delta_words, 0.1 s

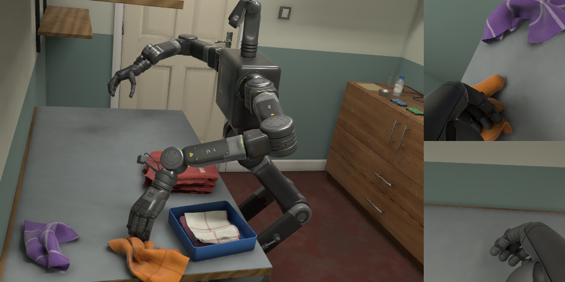R -298 615 1793, 3 82 -57, -100 0 -6, 60, tips 15 9 125, 21 84 126, 4 85 125, -12 85 122, -28 87 109. L -101 764 1053, -1 100 -2, 52 3 85, 30, tips 15 -24 124, 21 -69 125, 4 -70 126, -13 -70 122, -28 -72 109. Base. Camera 784, 5 40 92, 99 -13 0

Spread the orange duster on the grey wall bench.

R right 0 close 1t500500500i500500500m500500501r500500500l501501500 L down 3 close 1t500500500i500500500m500500500r500500500l500500500 B500500500
